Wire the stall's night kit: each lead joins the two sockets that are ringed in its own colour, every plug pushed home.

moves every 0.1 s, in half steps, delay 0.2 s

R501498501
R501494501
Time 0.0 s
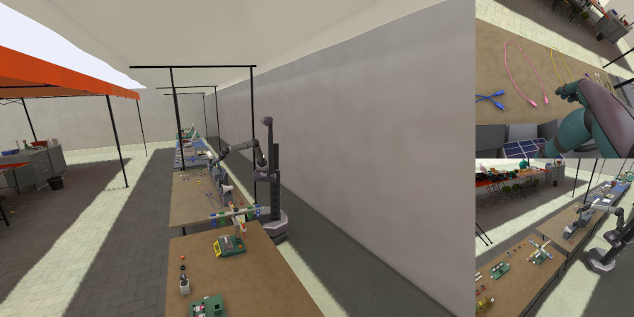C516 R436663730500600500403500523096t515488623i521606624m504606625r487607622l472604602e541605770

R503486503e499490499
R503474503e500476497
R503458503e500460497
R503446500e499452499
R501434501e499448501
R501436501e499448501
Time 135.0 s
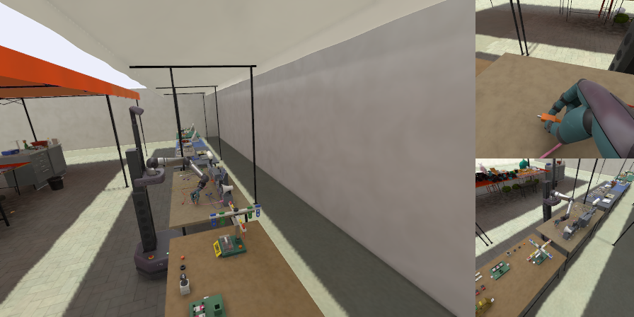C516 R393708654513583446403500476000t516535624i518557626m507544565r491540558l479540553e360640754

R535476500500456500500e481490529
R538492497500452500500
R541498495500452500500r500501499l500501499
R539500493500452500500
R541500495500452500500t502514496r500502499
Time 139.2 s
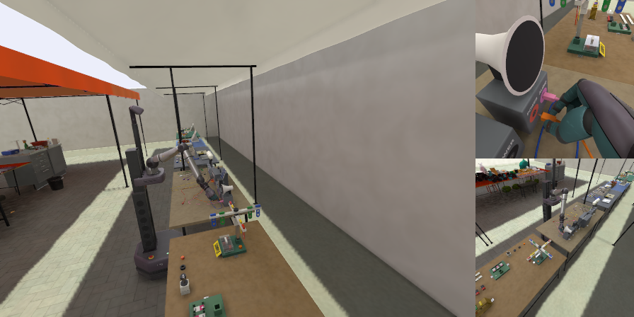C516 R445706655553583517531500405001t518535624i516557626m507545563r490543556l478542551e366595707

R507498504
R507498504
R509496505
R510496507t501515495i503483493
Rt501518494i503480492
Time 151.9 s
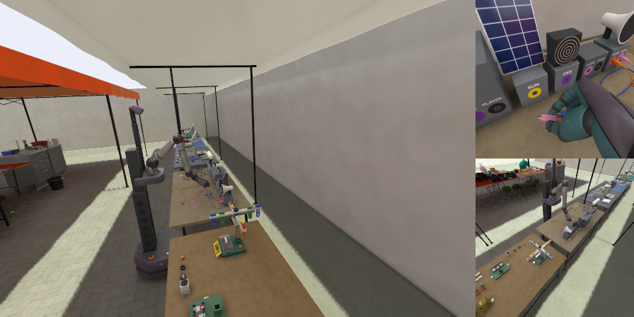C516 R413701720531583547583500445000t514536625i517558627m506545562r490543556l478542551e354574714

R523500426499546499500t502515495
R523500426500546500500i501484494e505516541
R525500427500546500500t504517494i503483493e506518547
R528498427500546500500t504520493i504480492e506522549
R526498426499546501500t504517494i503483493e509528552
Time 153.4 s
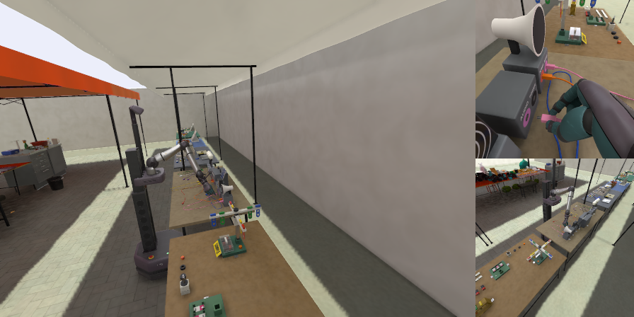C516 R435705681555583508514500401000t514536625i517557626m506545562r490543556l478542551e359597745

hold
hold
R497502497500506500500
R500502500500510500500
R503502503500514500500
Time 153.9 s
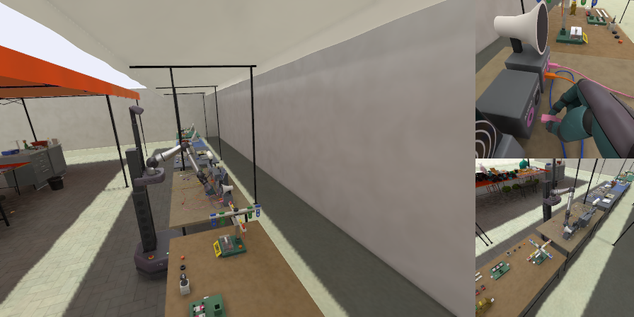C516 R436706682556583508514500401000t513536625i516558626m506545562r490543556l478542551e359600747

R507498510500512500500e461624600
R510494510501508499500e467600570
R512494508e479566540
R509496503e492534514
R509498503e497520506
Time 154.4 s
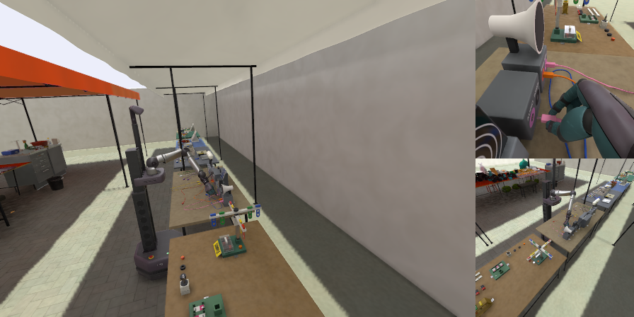C516 R437706683556583504506500400000t513536625i516558626m506545562r490543556l478542551e353619764

R507502501e499518504
R509498503e496518504
R509498505t503517494i503482493e497518506
R509502505t503519493i503479492e496518504
R510498507t504522492i503477490e499508501
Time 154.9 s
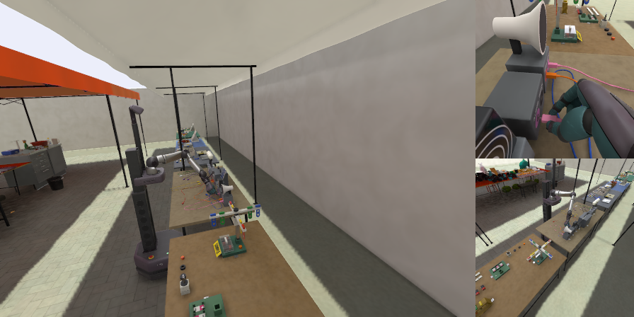C516 R439706684556583504505500400000t512536625i516558626m506545562r490543556l478542551e352624766

Rt505524491i504474488e499506501
Rt506526489i506471486
Rt506527488i504468484
hold
Rt507528488
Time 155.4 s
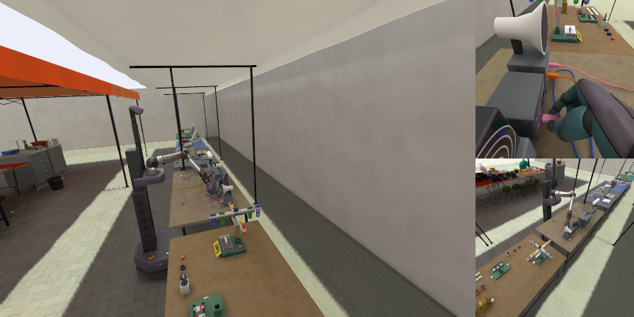C516 R440706684556583503505500400000t511538624i516558626m506545562r490543556l478542551e352625766

R504500504t507529487i506467483
R509500505t507530486i506466482
R512500508
R514500511
R517500514
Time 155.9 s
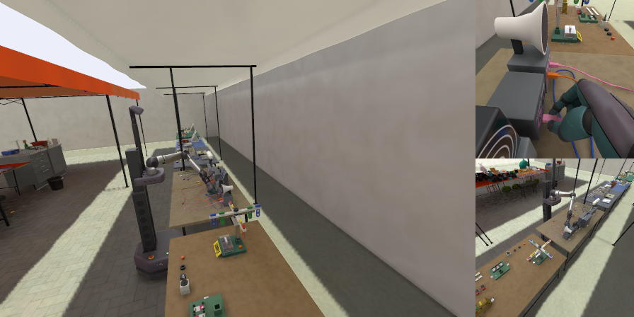C516 R440706684556583503505500400000t511538624i516558626m506545562r490543556l478542551e352626767

R517500514
R516500515
hold
hold
Rt509528487
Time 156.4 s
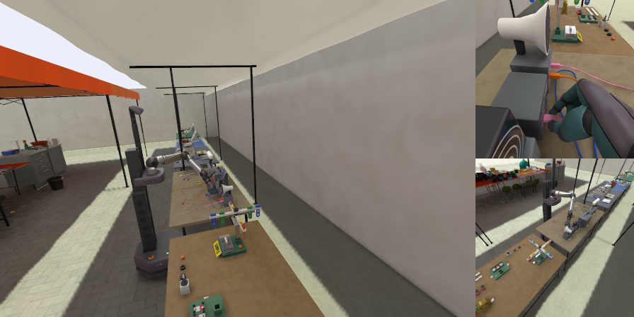C516 R441705685556583503505500400000t510539624i516559626m506545562r490543556l478542551e351628767

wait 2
R504504501
R496504493
R494504492
hold
R497502497500500500500
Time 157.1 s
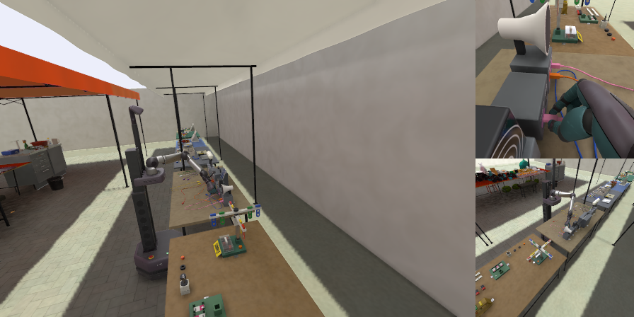C516 R441706685556583503505500400000t511539624i516558626m506545562r490543556l478542551e351627767

R499502499
hold
hold
hold
Rt504516494i503482493
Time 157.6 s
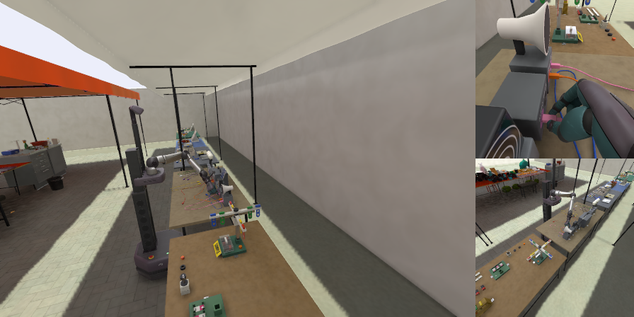C516 R441706684556583503505500400000t512537624i516558626m506545562r490543556l478542551e352626767

Rt500501500i500501500
Rt500498500i499502500
Rt500496500i499504500
Rt501491499i499509499m500500502r500499502l500499501
Rt502488500i499511499m500497504r500500504l501497503
Rt502492500i499507499m500500506r500499504l500499504
Rt501497501i499501500m500500506r500497504l500499503
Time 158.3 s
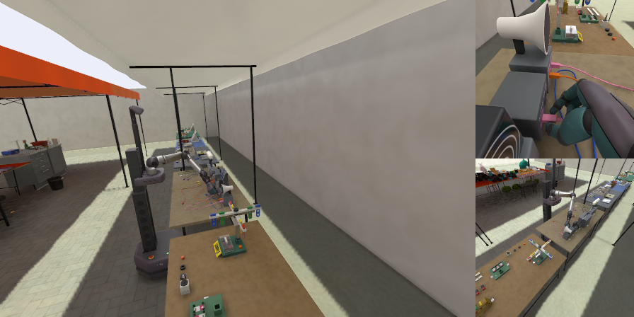C516 R441706684556583503505500400009t513530624i516565626m506545563r490543557l478541551e352626766

Rt501501500m500500506r500497504l500499505
Rm500500502r500500503
R494492497m500500502r500501504l501499504
R486480495m500500502r500500502l501500502
R474466498500498500500m500500502r500500502
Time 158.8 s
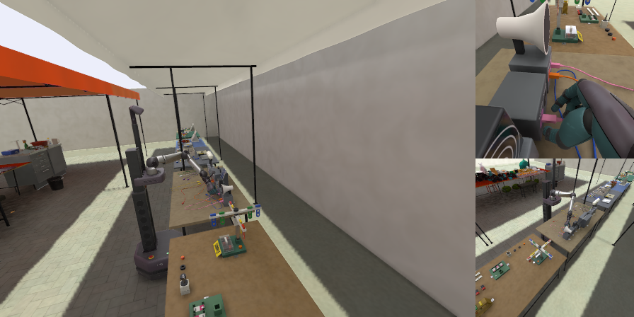C516 R441706684556583503505500400015t515526624i515568626m506543571r490541563l478539558e352626766

R459456505500496500500m500500502r500499501
R443458529500492500500m500500502
R429470554500488500500
R423484579501482501500e478326438
R421492593501480501500e477344431
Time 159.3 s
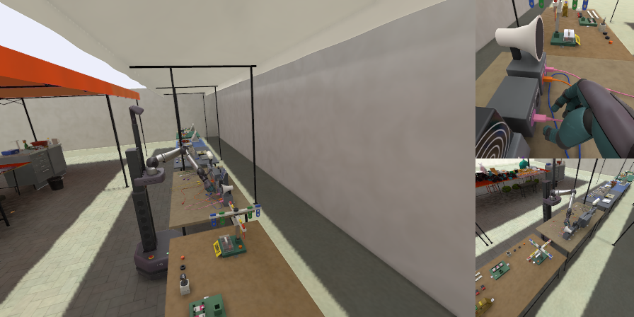C516 R434699686556583505508500400014t515526624i515568626m506543574r490540566l479539559e350613766

R422494600500476500500e467384453
R424492604500476500500e456422486
R424488604500476500500
R424480601500478500500
R424474598500478500500
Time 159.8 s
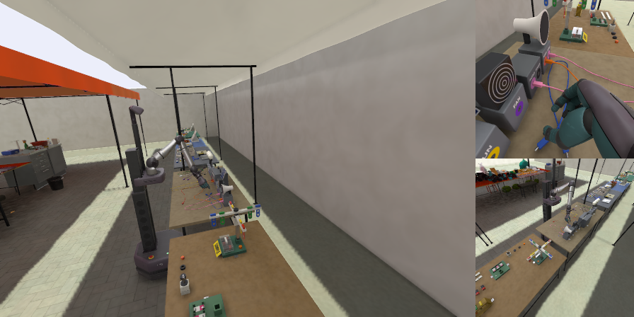C516 R417697707555583513523500403014t515526624i515568626m506543574r490540566l479539559e344583757

R425468597501480499500
R425466597503480500500
R425468597501480501500
R425474597500478500500
R424484598500478500500e420474526
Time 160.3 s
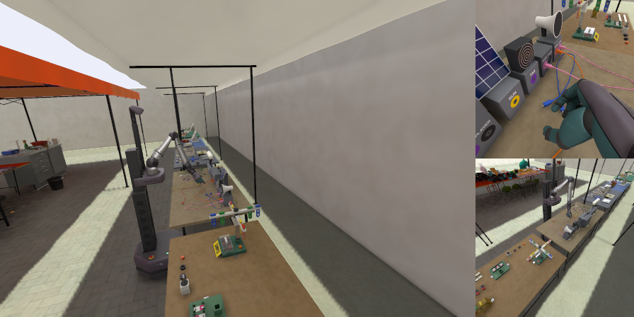C516 R401691729552583521538500407014t515526624i515568626m506543574r490540566l479539559e329572761

R424496598500478500500e427484528
R424508598500478500500e436496530
R425520597500478500500e446506534
R425532597500478500500e453518538
R428540594501480501500e459526544
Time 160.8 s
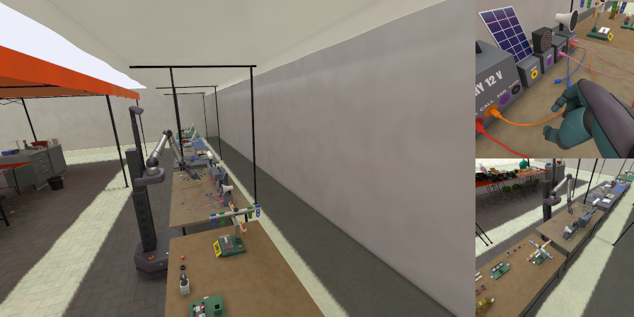C516 R384689751548583529552500415014t515526624i515568626m506543574r490540566l479539559e312567766

R431546591501480501500
R442550580501482501500
R458558565500486500500
R476558543
R492552526
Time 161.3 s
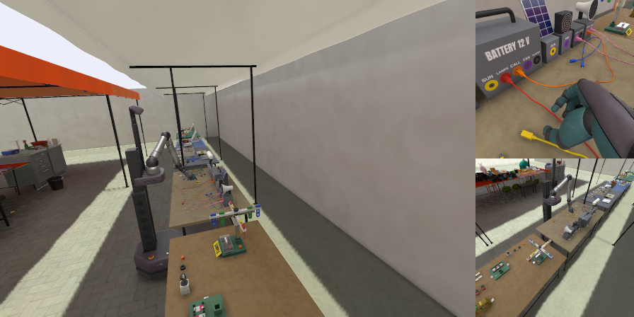C516 R370699770543583536564500423014t515526624i515568626m506543574r490540566l479539559e304573775

R500536511
R501520501
hold
hold
hold
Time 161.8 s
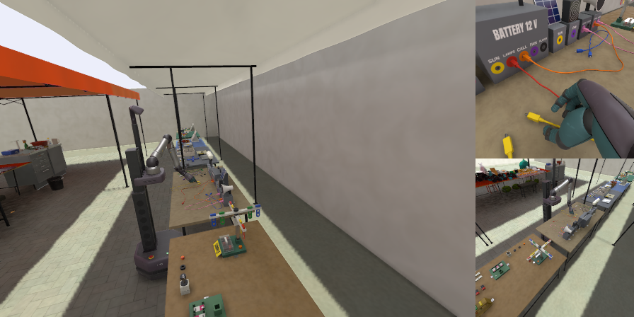C516 R368708775542583537566500425014t515526624i515568626m506543574r490540566l479539559e304582782

R509504503
R519510509
R532520516500504500500
R537524519
R534528516501504501500
R526530513
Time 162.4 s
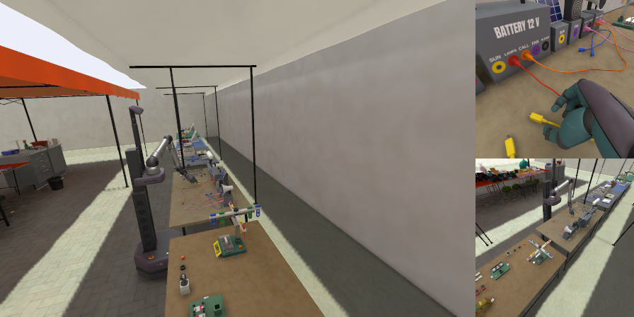C516 R371709777542583536565500424014t515526624i515568626m506543574r490540566l479539559e306584783

R516528509501502499500e509532514
R509522505e502528513
Re497516509
R501504499500500500500
hold
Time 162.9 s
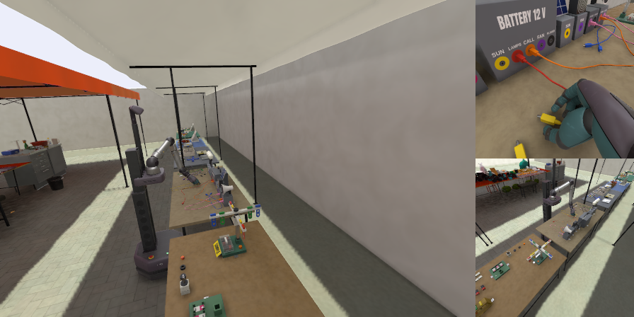C516 R376716780543583536564500423014t515526624i515568626m506543574r490540566l479539559e309591785

hold
hold
Rt500504500i500494500
hold
Rt500504500i501493500
Rt500504500i501493499
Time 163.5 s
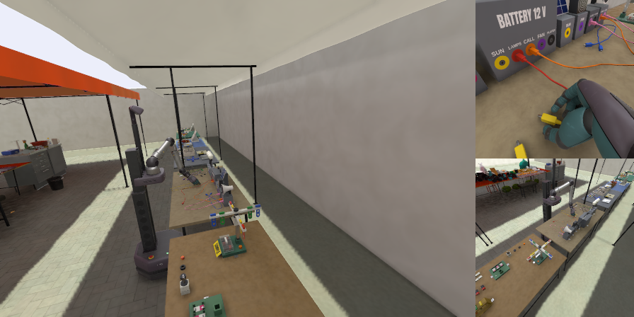C516 R377716780543583536564500423012t515528624i515566626m506543574r490540566l479539559e309591786

Ri501493499
Rt499504500i500494500
Rt499504500
Rt499501500i500499500
Rt500511497i502490496m500500499r500500499l500500499
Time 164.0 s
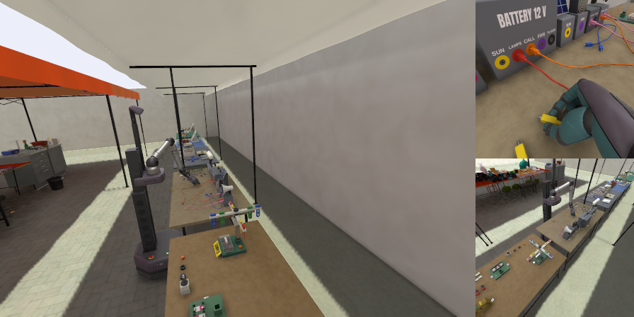C516 R377716780543583536564500423003t516532625i516557626m506543574r490540566l479539559e309591786

Rt501521492i504480491m500500497r500500497l500500497
Rt502528488i505474487l501500497
Rm500500497r500500497
Rt502527489i505474487m500500497r500500497l501501497
Rt501524490i504476488m500500497
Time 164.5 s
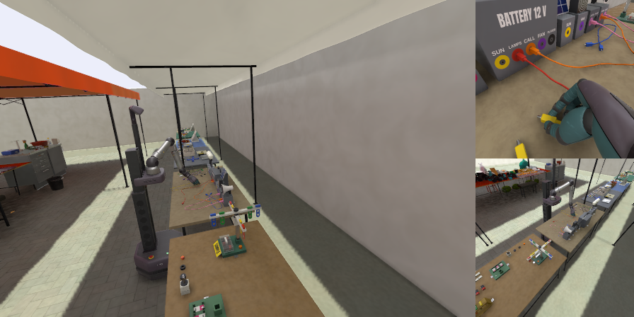C516 R377716780543583536564500423000t516534624i516555625m506543572r490540563l479539557e309591786

R497492497t501522492i504478490m500500497r500500497l500500498
R496478496t501520493i504480492m500500497r500500497l500500498
R493456493t500512496i501488495m500500497l500500498
R491434489m500500497r500501498l500501498
R499420475500502500500t501512496m500500497
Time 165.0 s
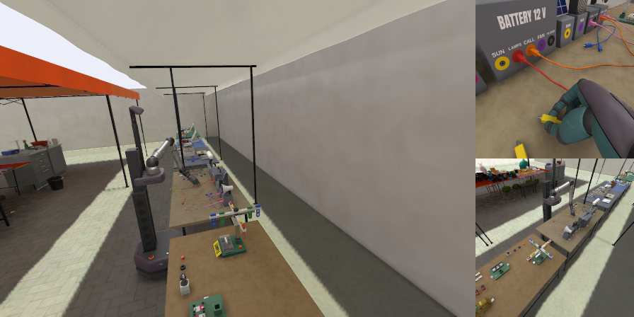C516 R376714780543583536564500423000t515534624i516556625m507543567r490540559l479540553e309590785

R514412456500506500500i502487495l500501499
R535416434500512500500m500501498r499501499l500501499e503430448
R551428419500514500500e514444450
R564444409500518500500e527460457
R569456403500518500500r500502499e537474461
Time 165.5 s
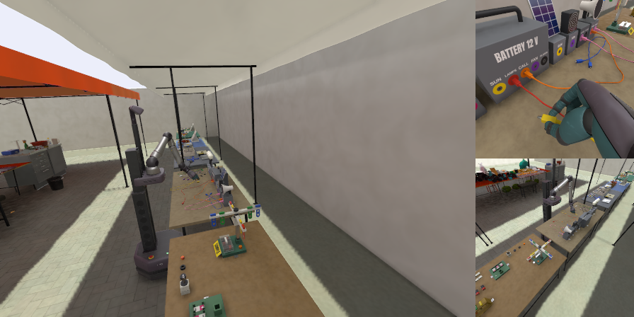C516 R379698772544583534561500420001t515534624i516556625m507544563r490541557l478541551e307575776

R572470400500520500500e544488468
R573482399500520500500e552500474
R576496399501520499500e560514480
R575508397501518499500
R573524399500518500500
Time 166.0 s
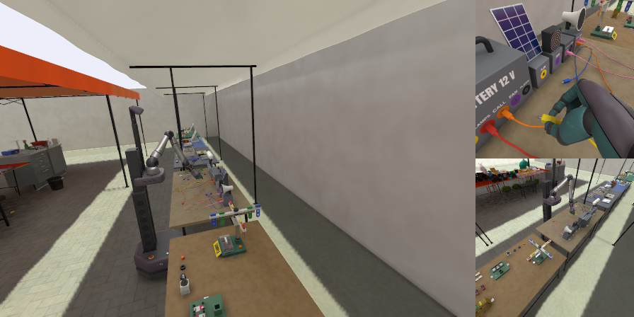C516 R395690752548583528549500413001t515534624i516556625m507545563r490543556l478541551e315570768

R572534400500518500500
R571544407500518500500
R568548419500516500500t502514496i502486495
R565548437500514500500
R561544461t502517494i503483493
